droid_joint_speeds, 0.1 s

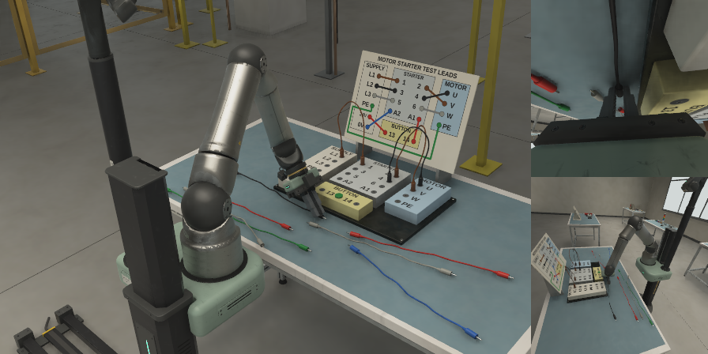R joints -24 46 -3 111 -43 49 -30, 476 44 860, -3 -60 -80, 100 -5 0, 12. Torso joints 566. Base. Camera -710 -1002 1888, 60 63 -49, 70 -71 -7

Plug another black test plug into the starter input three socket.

[0.31, -0.33, 0.16, 0.04, 0.32, -0.04, -0.26, 1.00, 0.000, 0.000, 0.000, 0.00]
